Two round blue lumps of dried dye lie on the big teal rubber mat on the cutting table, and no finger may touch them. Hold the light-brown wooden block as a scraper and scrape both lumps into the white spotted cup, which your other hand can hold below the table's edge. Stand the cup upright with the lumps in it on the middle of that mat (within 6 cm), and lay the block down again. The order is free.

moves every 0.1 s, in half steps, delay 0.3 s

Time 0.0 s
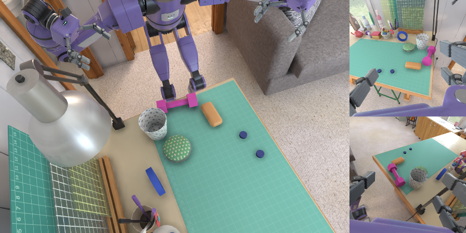C560 R414654410578550463457501410128e344699462 L566653416429542443433488574128e609692504

hold
L486506491499500499500
L464518478499498496500
L443530463499496493500
L426536453498494491500
L417540448498494491500
L414542448498494491500
L412544452498494491500e505476469
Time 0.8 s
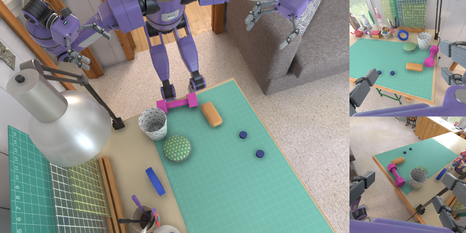C560 R414654410578550463457501410128e344699462 L552660407434546441431492572128e609690502

L412544455498494491500e502476458
L410546459498494491500e499478448
L407546465498496491500e495486440
L407548470496496493500e484500428
L407548473498496494500e475520418
